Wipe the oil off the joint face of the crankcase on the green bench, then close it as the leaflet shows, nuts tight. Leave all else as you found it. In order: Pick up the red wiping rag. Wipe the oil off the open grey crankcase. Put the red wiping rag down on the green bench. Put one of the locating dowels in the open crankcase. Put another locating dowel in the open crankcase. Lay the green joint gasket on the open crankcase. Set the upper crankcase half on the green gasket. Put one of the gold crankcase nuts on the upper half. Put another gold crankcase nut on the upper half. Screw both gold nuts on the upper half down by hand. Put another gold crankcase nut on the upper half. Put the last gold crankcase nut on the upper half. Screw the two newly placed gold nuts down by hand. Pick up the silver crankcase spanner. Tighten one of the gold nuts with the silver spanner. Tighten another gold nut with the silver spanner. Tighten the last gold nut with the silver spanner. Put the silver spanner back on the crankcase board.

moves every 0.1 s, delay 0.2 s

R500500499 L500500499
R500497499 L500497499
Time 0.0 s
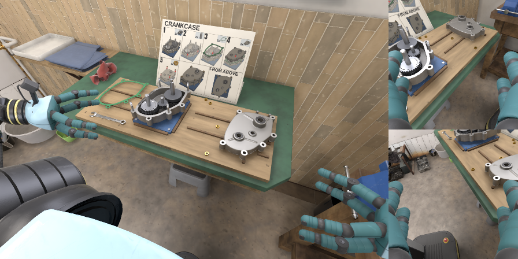C549 R557585280426537556565518574112t519434631i519566631m481566631r481434631e603588176 L430584338591529528529503404112t519566631i519434631m481434631r481566631e404600258 E533549

R500490499e500491500 L500490499e500491500
R500481499e500482500 L500481499e500482500
R500473499e501474501 L500472499e500474501
R500469499e501472501 L500468499e499472501
R500469499e501472501 L500468499e499472501
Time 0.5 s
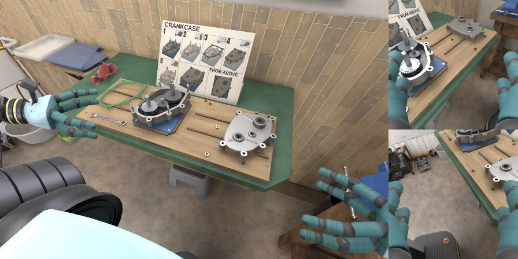C549 R557584279426537556565518574112t519434631i519566631m481566631r481434631e603587176 L430583338591530528529503404112t519566631i519434631m481434631r481566631e404598258 E533549

R500472499e500473500 L500472499e500473500
R500479499e498475498 L500480499e502475498
L500489499
hold
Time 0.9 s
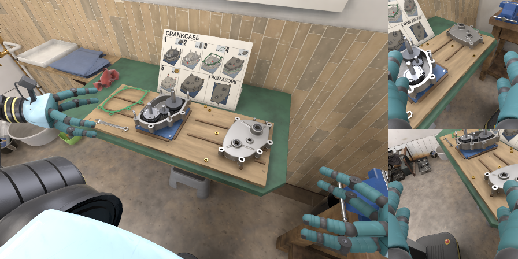C549 R557583279426537556565518574112t519434631i519566631m481566631r481434631e603587177 L430582338591530528529503404112t519566631i519434631m481434631r481566631e404598258 E533549

hold
hold
hold
hold
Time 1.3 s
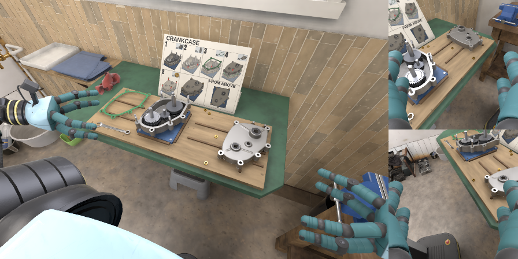C549 R557585279426537556565518574112t519434631i519566631m481566631r481434631e603588176 L430584338591529528529503404112t519566631i519434631m481434631r481566631e404600258 E533549

B502506502
B504515505
B508525508
L496502504 B511534511
B513543515
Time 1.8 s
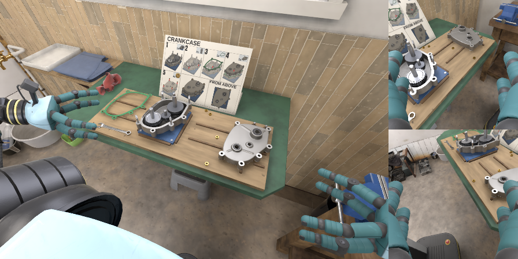C549 R557585280426537556565518574112t519434631i519566631m481566631r481434631e602588178 L430583339591530529529504404112t519566631i519434631m481434631r481566631e403600259 E533549

B515551517
B517557519
B518562520
B518565522
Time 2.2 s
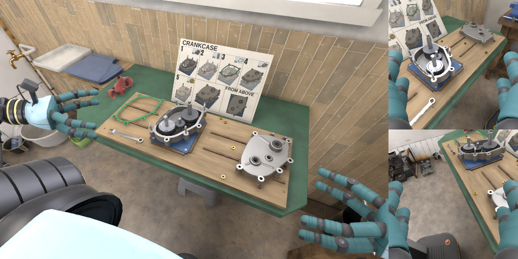C549 R557585280426537556565518574112t519434631i519566631m481566631r481434631e601588180 L430583339591530528529503404112t519566631i519434631m481434631r481566631e401600260 E533549

B519567523
B519567523
B519565522
B518562520
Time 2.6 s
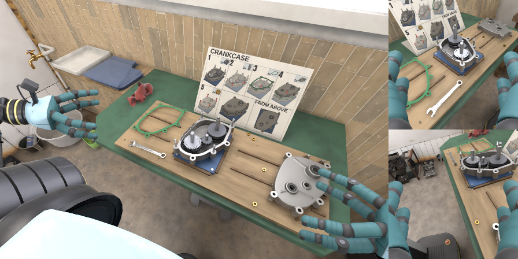C549 R557585279426537556565518574112t519434631i519566631m481566631r481434631e601588180 L430584338591530528529503404112t519566631i519434631m481434631r481566631e401600260 E533549

B517557519
B515551517
B513543515
B511535511
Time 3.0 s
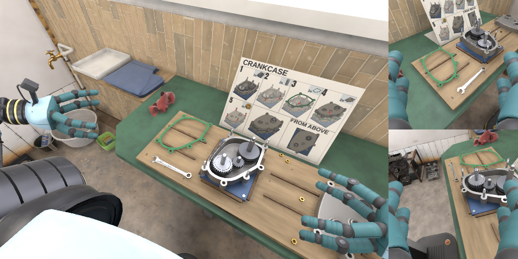C549 R557585279426537556565518574112t519434631i519566631m481566631r481434631e604588175 L431584338591529528529503404112t519566631i519434631m481434631r481566631e405600257 E533549

B508525508
B505515505
hold
hold
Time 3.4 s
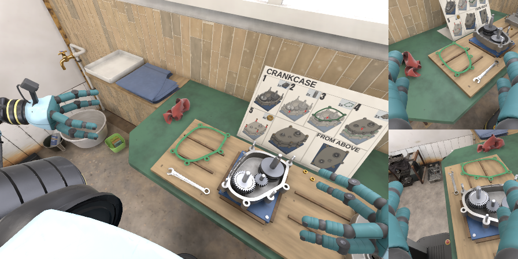C549 R557585279426537556565518574112t519434631i519566631m481566631r481434631e604588175 L431584338591529528529503404112t519566631i519434631m481434631r481566631e405600257 E533549

hold
hold
hold
hold
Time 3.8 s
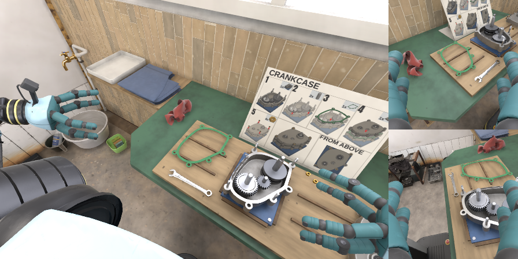C549 R557585280426537556565518574112t519434631i519566631m481566631r481434631e603588177 L430583338591530528529503404112t519566631i519434631m481434631r481566631e404600258 E533549

hold
hold
hold
E488502
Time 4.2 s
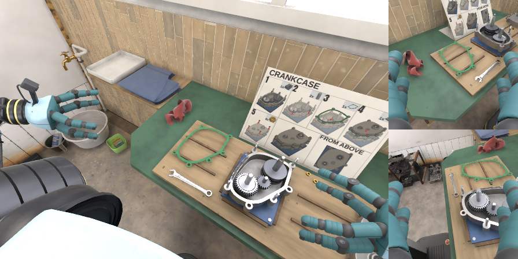C549 R557585279426537556565518574112t519434631i519566631m481566631r481434631e603588176 L431584338591529528529503404112t519566631i519434631m481434631r481566631e404600258 E533549

E461507
E427513
E400518
E391520
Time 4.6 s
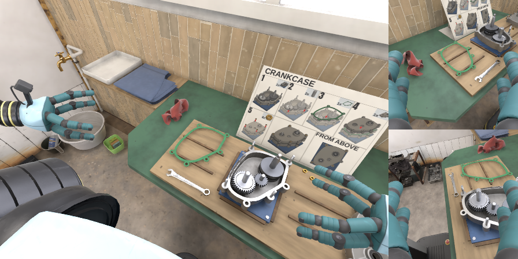C550 R553584284422537550559518579112t519434631i519566631m481566631r481434631e607588185 L422583333589529535536503407112t519566631i519434631m481434631r481566631e402599251 E529550

E405517
E436512
hold
hold
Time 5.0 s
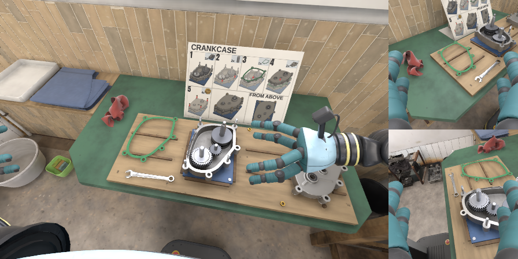C554 R527583303408537514522518596112t519434631i519566631m481566631r481434631e617586234 L387582294567529569571503430112t519566631i519434631m481434631r481566631e403598210 E504554

hold
hold
hold
hold
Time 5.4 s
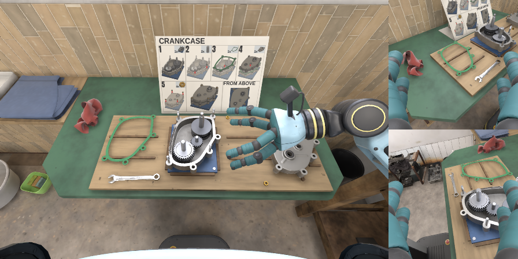C555 R521583305407537507514518597112t519434631i519566631m481566631r481434631e616586243 L383582285561529573576503435112t519566631i519434631m481434631r481566631e405598203 E500555

hold
R501500501502500499500
R502502507507501497500
R504505516514503494500e503495503
R507508526524505491500e504491504
R512508536534505486500e507487504
R517506545544505481500e508484506
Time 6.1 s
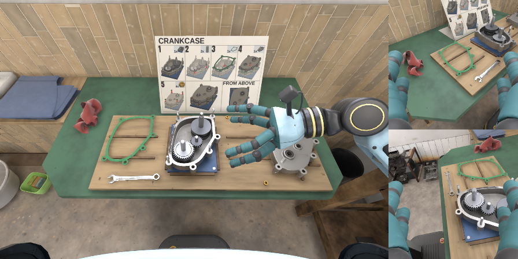C555 R522584308409540512516508598112t519434631i519566631m481566631r481434631e617585244 L383582285561529573576503435112t519566631i519434631m481434631r481566631e405598203 E500555

R522501554553504475500e510481507
R527493559562503470500e510477507
R531481561571500463500e511473506
R533467557578496456500e512469504
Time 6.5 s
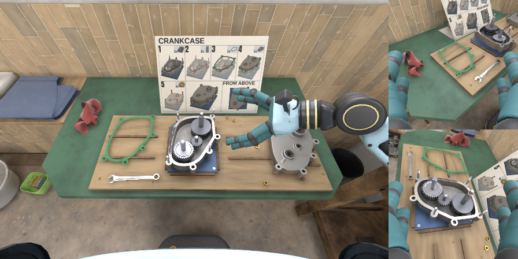C555 R528586325421546539516454587112t519434631i519566631m481566631r481434631e620579247 L383582285561529573576503435112t519566631i519434631m481434631r481566631e405598203 E500555

R531454549584492448500e511467503
R525444537588489440500e511465500
R516439522590486433500e509463499
R505441505591483427500e508463496
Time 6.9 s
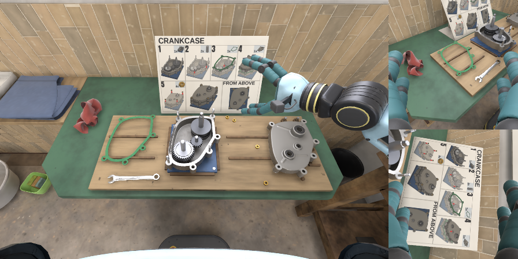C555 R539574344438530573472405516112t519434631i519566631m481566631r481434631e623568248 L383581285561529573576503435112t519566631i519434631m481434631r481566631e405598203 E500555

R495451489590479423500
R488468476588476419500
R487490467584474417500
R492513463579471416500
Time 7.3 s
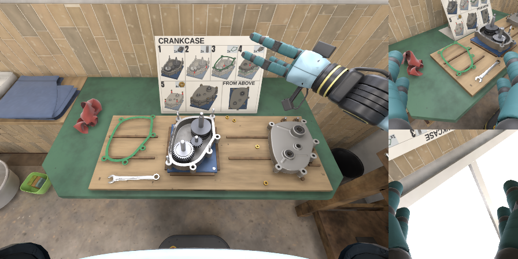C555 R540555346435501576425490435112t519434631i519566631m481566631r481434631e626555246 L383582285561529573576503435112t519566631i519434631m481434631r481566631e405598203 E500555

R502533463572469417500e501470484
R517548466564467418500e499472482
R534556471554466421500e498476481
R550559476545466424500e497476480
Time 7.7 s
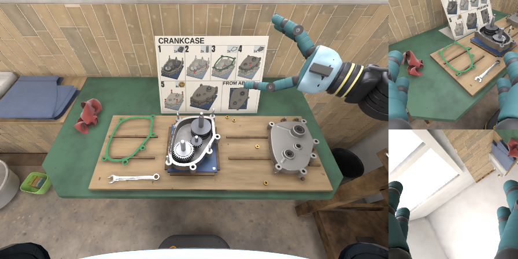C555 R537560334418516554494593464112t519434631i519566631m481566631r481434631e627544241 L383582285561529573576503435112t519566631i519434631m481434631r481566631e405598203 E500555

R561555481535468429500e497478479
R568548484527471435500e496481480
R569538487519475442500e496485482
R566528489512479451500e496488486
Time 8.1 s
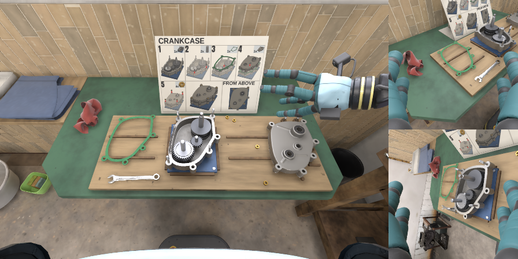C555 R554580326432559544572564526112t519434631i519566631m481566631r481434631e625537234 L383582285561529573576503435112t519566631i519434631m481434631r481566631e405598203 E500555

R557519491507483460500e497492489
R546512493504487469500e498494492
R531507495502492479500e499498494
R517503497501496488500e499498497
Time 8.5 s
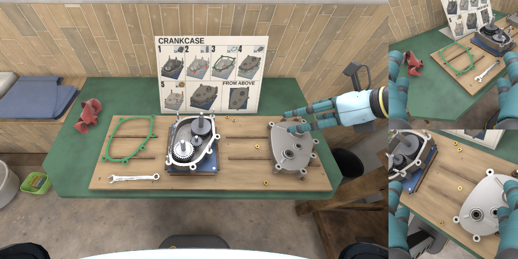C555 R578590322464584542584509554112t519434631i519566631m481566631r481434631e624533229 L383582285561529573576503435112t519566631i519434631m481434631r481566631e405598203 E500555

R507501498
hold
hold
hold
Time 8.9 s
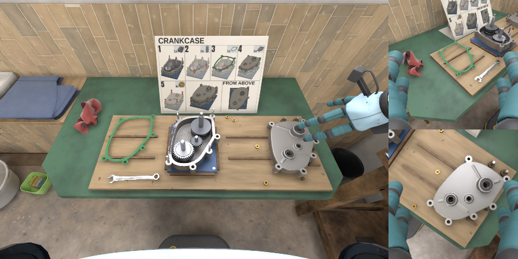C555 R582591322472586541582500557112t519434631i519566631m481566631r481434631e624532228 L383581285561530573576503435112t519566631i519434631m481434631r481566631e405598203 E500555

L500500501
L502502506499501498500
L504505515498501495500e497504510
R500500500 L508509526496502492500e495507519
L513512538494503490500e493510527
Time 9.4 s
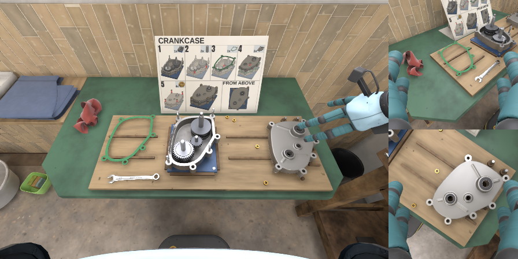C555 R582591322472587541582500557112t519434631i519566631m481566631r481434631e624532228 L383582287562529573576502435112t519566631i519434631m481434631r481566631e404598205 E500555

L519515550492504488500e490511534
L527516559489506488500e488511541
L535516567486506488500e487509548
L542514572483507490500e486505554
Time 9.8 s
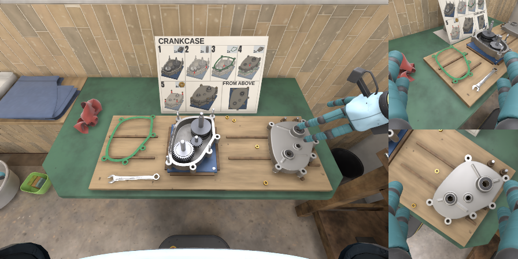C555 R582591322472587541582500557112t519434631i519566631m481566631r481434631e624532228 L388586300568526568572488432112t519566631i519434631m481434631r481566631e401602216 E500555

L549513575480506493500e486500558
L554513574478506497500e485494560
L556513571476503502500e486488560
L554514565475500508500e486481559
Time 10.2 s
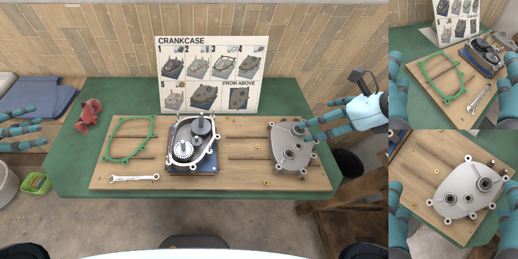C555 R582591322472587541582500557112t519434631i519566631m481566631r481434631e624532228 L403592324578530555563465431112t519566631i519434631m481434631r481566631e396602235 E500555

L547516559476497513500e486475555
L536518552477493517500e486470550
L521521546480488520500e486466544
L504521541482483523500e487463537
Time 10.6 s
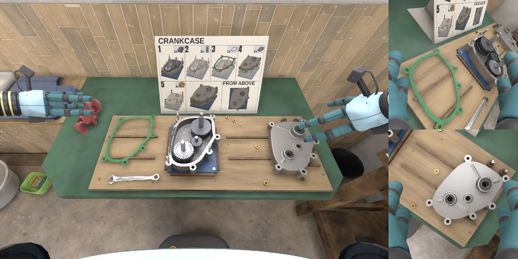C555 R582592321472587541582500557112t519434631i519566631m481566631r481434631e624532227 L421598347575552542566452442112t519566631i519434631m481434631r481566631e391595255 E500555

L488521536486480525500e487461530
L472518531489477525500e487460523
L460515525492476525500e488462517
L451511520495476523500e489465511
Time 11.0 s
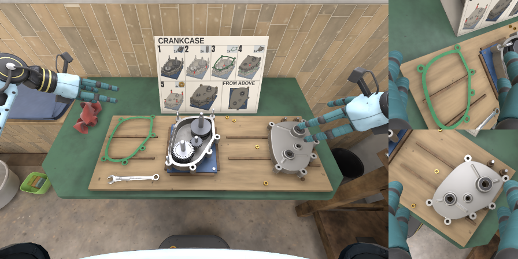C555 R582591321472587541582500557112t519434631i519566631m481566631r481434631e624532227 L422606361551577539586461465112t519566631i519434631m481434631r481566631e387582267 E500555

L447507515498477521500e490469507
L446503511500479518500e491474503
L450500507501481516500e492477501
L457498504501485513500e494481500
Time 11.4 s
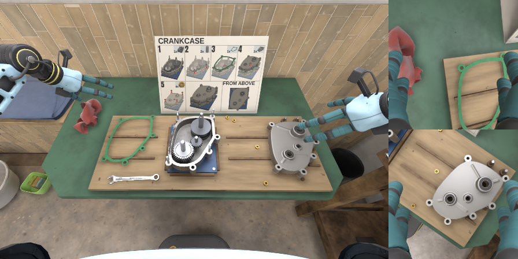C555 R582592321472587541582500557112t519434631i519566631m481566631r481434631e624532227 L406610368518589543598484492112t519566631i519434631m481434631r481566631e383571270 E500555

L467498501501488510500e496486500
L478498500
L489499499500496503500
hold
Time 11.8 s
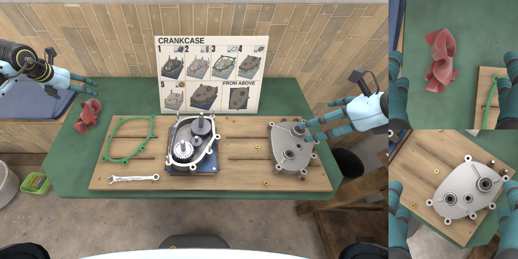C555 R582591321472587541582500557112t519434631i519566631m481566631r481434631e624532227 L391610370497589545600498510112t519566631i519434631m481434631r481566631e381565270 E500555

hold
hold
hold
hold
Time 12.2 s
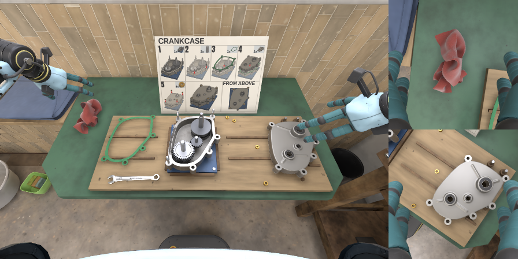C555 R582592321472587541582500557112t519434631i519566631m481566631r481434631e624532227 L389610370495589545599500512112t519566631i519434631m481434631r481566631e381565270 E500555

L500499498
L500498498
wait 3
L500506500t500495500i500505500m500505500r500495500
L499515502
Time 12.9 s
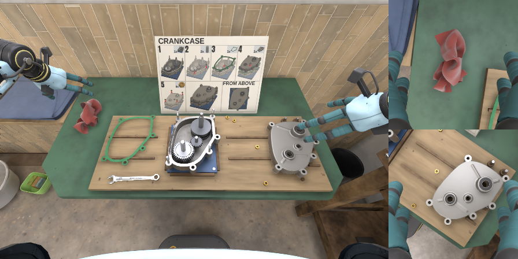C555 R582592321472587541582500557112t519434631i519566631m481566631r481434631e624532227 L389610370495589545599500512112t519566631i519434631m481434631r481566631e381565269 E500555

L497530505501500500500t500495500i500505500m500505500r500495500
L496543508t500496500i500504500m500505500r500495500
L495551509t500493502i500511503m500511503r500489503
L496553508t500498500i500502500m500502500r500498500
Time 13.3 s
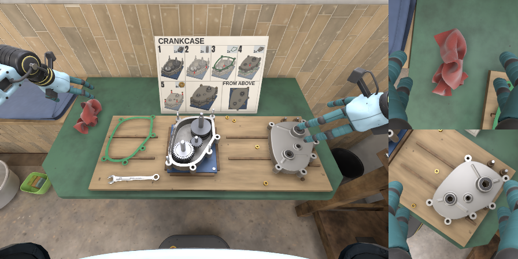C555 R582592321472587541582500557112t519434631i519566631m481566631r481434631e624532227 L388620372495589545599500512103t519559631i519440631m481441631r481559631e383568271 E500555

L497548505t500490501i500515502m500515502r500485502
L498541502t500502499i500497499m500497499r500503499
L499532500t500493501i500511501m500511501r500489501
L500524499t500505499i500493498m500493498r500507498
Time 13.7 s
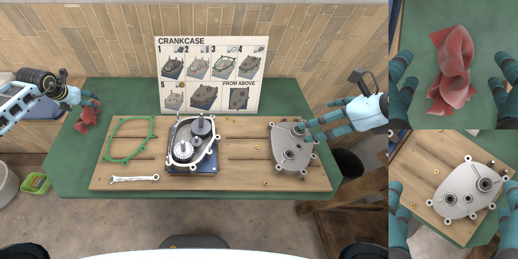C555 R582592321472587541582500557112t519434631i519566631m481566631r481434631e624532227 L387635374495589545599500512087t519553632i519449633m481449633r481551633e387574274 E500555

L500514498m500494498r500506498
L500506499
L500501499
Lt500496500i500504500m500504500r500496500
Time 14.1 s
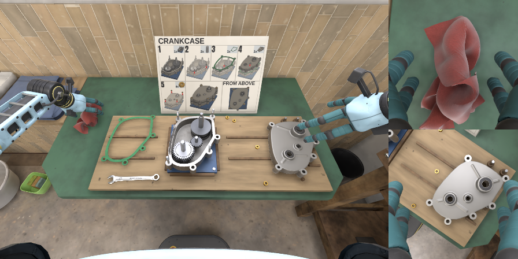C555 R582592321472587541582500557112t519434631i519566631m481566631r481434631e624532227 L387641374495589545599500512097t519557631i519444632m481444631r481556631e389576274 E500555

Lm500505500r500495500
Lt500496500
Lt500496500i500504500m500505500r500495500
Lt500496500i500504500m500505500r500495500
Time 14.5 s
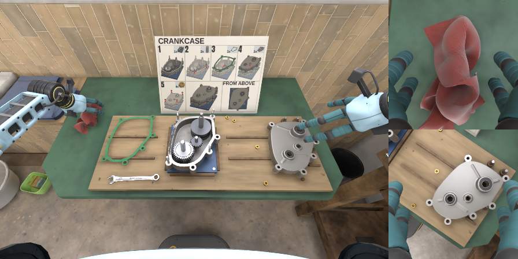C555 R582592321472587541582500557112t519434631i519566631m481566631r481434631e624532227 L387642374495589545599500512090t519553631i519447631m481447631r481553631e389576274 E500555

Lt500496500i500504500m500505500r500495500
Lt500496500i500504500m500505500r500495500
Lt500496500i500504500m500505500r500495500
Lt500496500i500504500m500505500r500495500
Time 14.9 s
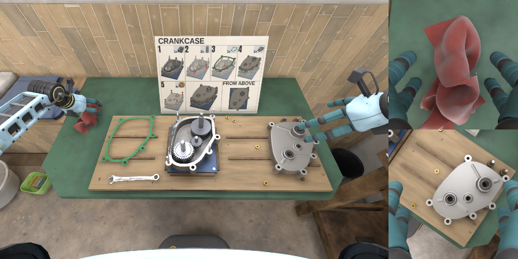C555 R582592321472587541582500557112t519434631i519566631m481566631r481434631e624532227 L387642374495589545599500512082t519549631i519451631m481452631r481548631e389576274 E500555

Lt500496500i500504500m500505500r500495500
Lt500496500i500504500m500505500r500495500
Lt500496500i500504500m500505500r500495500
Lt500496500i500504500m500505500r500495500
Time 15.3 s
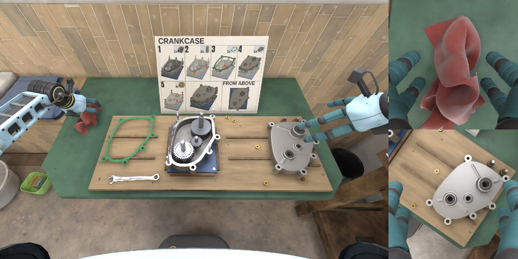C555 R582592321472587541582500557112t519434631i519566631m481566631r481434631e624532227 L387642374495589545599500512073t519544631i519455631m481457631r481543631e389576274 E500555

Lt500496500i500504500m500505500r500495500
Lt500496500i500504500m500505500r500495500
Lt500495500i500504500m500505500r500495500
Lt500495500i500505500m500505500r500495500
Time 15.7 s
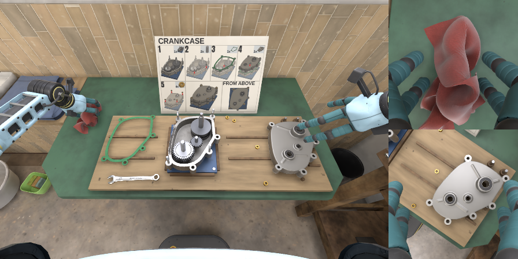C555 R582592321472587541582500557112t519434631i519566631m481566631r481434631e624532227 L387642374495589545599500512063t519539631i519460631m481463631r481537631e389576274 E500555

Lt500495500m500505500r500495500
Lt500495500i500505500m500505500r500495500
Lt500495500i500505500m500505500r500495500
Lt500495500i500505500m500505500r500495500
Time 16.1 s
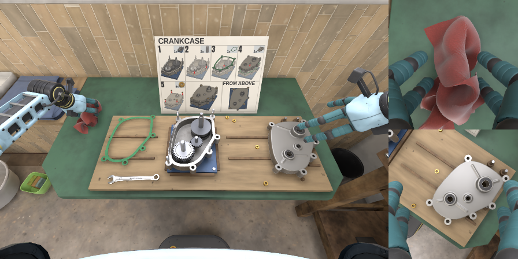C555 R582592321472587541582500557112t519434631i519566631m481566631r481434631e624532227 L387642374495589545599500512054t519534631i519464631m481468631r481532631e389576274 E500555

Lt500495500i500505500m500505500r500495500
Lt500495500i500505500m500505500r500495500
Lt500494500i500505500m500505500r500495500
Lt500494500i500506500m500505500r500495500
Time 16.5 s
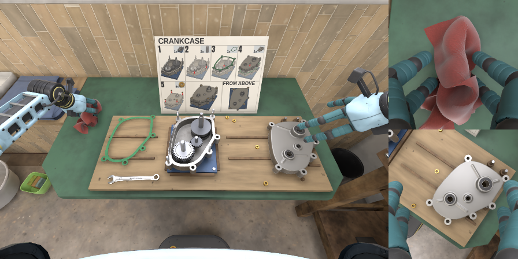C555 R582592321472587541582500557112t519434631i519566631m481566631r481434631e624532227 L387642374495589545599500512042t519528631i519469631m481473631r481527631e389576274 E500555

Lt500494500i500506500m500505500r500495500
Lt500494500i500506500m500505500r500495500
Lt500494500i500506500m500505500r500495500
Lt500494500i500506500m500505500r500495500
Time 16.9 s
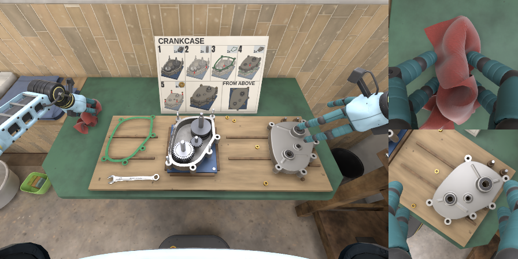C555 R582592321472587541582500557112t519434631i519566631m481566631r481434631e624532227 L387642374495589545599500512029t519521631i519475631m481479631r481521631e389576274 E500555

Lt500494500i500506500m500505500r500495500
Lt500494500i500506500m500505500r500495500
Lt500494500i500506500m500505500r500495500
Lt500494500i500506500m500505500r500495500
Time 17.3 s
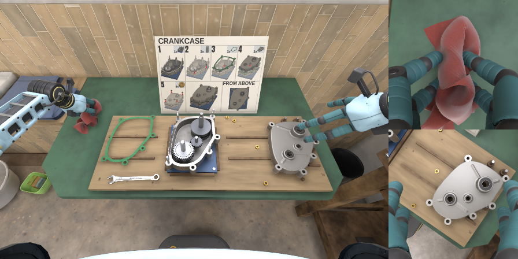C555 R582592321472587541582500557112t519434631i519566631m481566631r481434631e624532227 L387642374495589545599500512015t519513631i519482631m481484631r481516631e389576274 E500555

Lt500494500i500506500m500505500r500495500
Lt500494500i500506500m500505500r500495500
Lt500494500i500506500m500505500r500495500
Lt500494500i500506500m500506500r500494500
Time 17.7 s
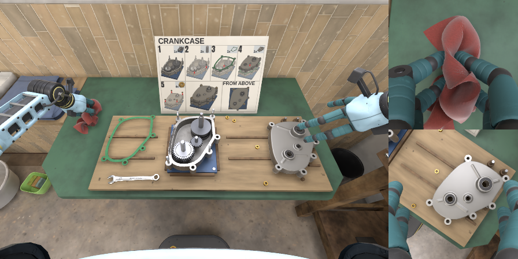C555 R582592321472587541582500557112t519434631i519566631m481566631r481434631e624532227 L387642374495589545599500512003t519507632i519488632m481490631r481511631e389576274 E500555

Lt500494499i500507499m500506500r500494500
Lt500496498m500507499r500493499
Li500504498m500508499r500492499
Lt500489495i500513494m500512494r500488494
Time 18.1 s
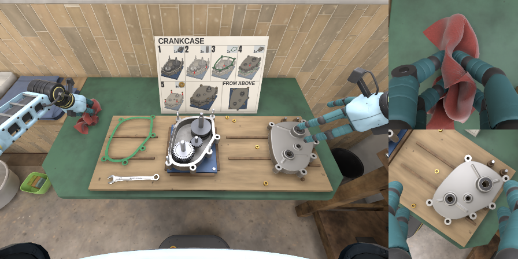C555 R582592321472587541582500557112t519434631i519566631m481566631r481434631e624532227 L387642374495589545599500512001t518505633i519489633m481492633r481508633e389576274 E500555

Lt500479489i500528484m500527484r500473484
Lt500470481i500540472m500538470r500461470
Lt500468478i500543467m500541466r500459466
hold
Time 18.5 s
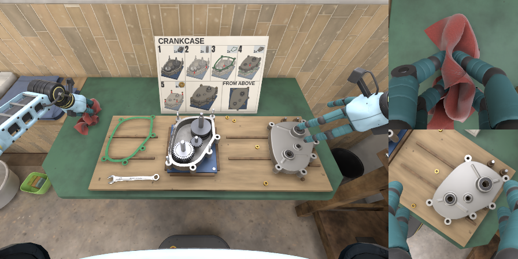C555 R582592321472587541582500557112t519434631i519566631m481566631r481434631e624532227 L387642374495589545599500512000t518505633i519490632m481493632r481507633e389576274 E500555

hold
Lm500540467
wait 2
L500493499
L500485499
L500469499
L500456499
L501443498
L504437497
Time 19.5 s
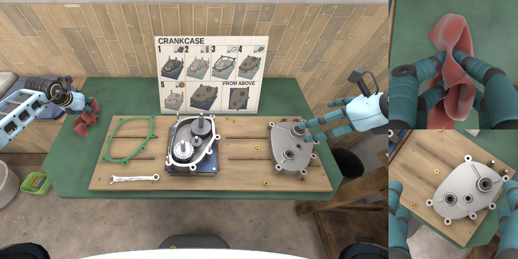C555 R582592321472587541582500557112t519434631i519566631m481566631r481434631e624532227 L387635374495589546599500512000t518505633i519490632m481493632r481507633e386573273 E500555

L512436493500501498500
L522441489500502496500
L537454483499504493500
L548468478499506491500
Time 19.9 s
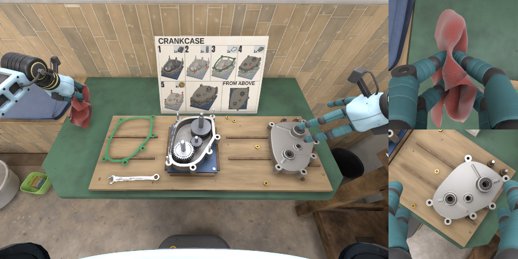C555 R582592321472587541582500557112t519434631i519566631m481566631r481434631e624532227 L390615373495589546599499511000t518505633i519490632m481493632r481507633e383567271 E500555

L557483474499507490500
L561493473499507489500
L562498472499507489500
L563500472498507489500
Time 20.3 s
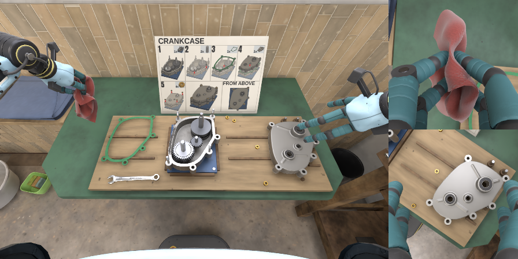C555 R582592321472587541582500557112t519434631i519566631m481566631r481434631e624532227 L408604365508589546599489504000t518505633i519490632m481493632r481507633e380565268 E500555

L563501472498508489500i500542468
L563501471499508488500
L563501471499508488500
L563501471499507488500
